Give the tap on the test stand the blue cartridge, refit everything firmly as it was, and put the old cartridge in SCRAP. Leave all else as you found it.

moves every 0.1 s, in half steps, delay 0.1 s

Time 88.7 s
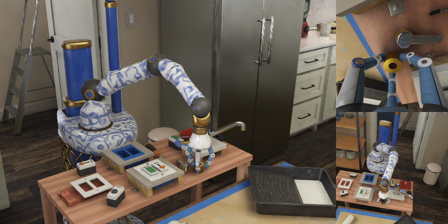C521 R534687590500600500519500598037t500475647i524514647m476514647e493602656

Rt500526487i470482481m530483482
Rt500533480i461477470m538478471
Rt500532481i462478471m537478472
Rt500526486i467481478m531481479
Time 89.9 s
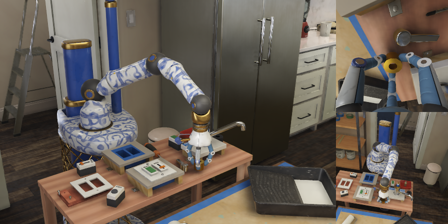C521 R534681590500600500519500598033t500477646i522513646m478513646e491598657

R505394518500488500500t500527485i466480477m532481478
R508386531500478500500t500529483i463479473m535479474
R509386544500470500500t500531482i462478471m536478473
R510388556502464499500
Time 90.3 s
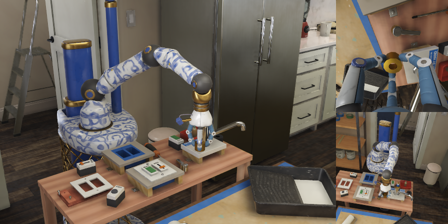C521 R536656596500600499504501600033t500478645i522513646m478513645e486588661

R512392563502460499500
R515406571501458502500
R518420579501458502500
R517446582501462502500
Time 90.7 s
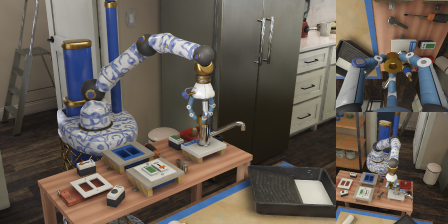C521 R538637609500600499478501598033t500478646i522513646m478513645e480580668

R514470577502466499500
R513494561502474499500
R509506544501484502500
R506512525501492502500
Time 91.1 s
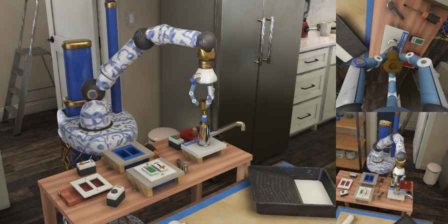C521 R541632624500600500457501590033t500478646i522513646m478513645e478577675

R502512511
hold
hold
hold
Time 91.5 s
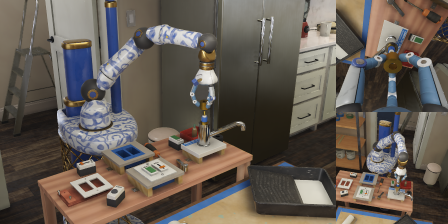C521 R542634626500600500455500589033t500478646i522513646m478513645e478577676

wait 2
R499506498
R501514497
R502526496
R501536497
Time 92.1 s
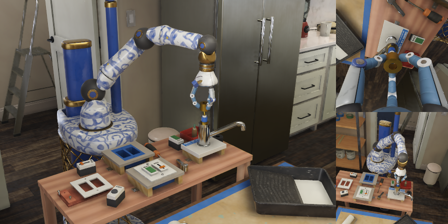C521 R542638625500600500455500589033t500478646i522513646m478513645e478578676

R499544498
R499544498
R499538498
R500530500
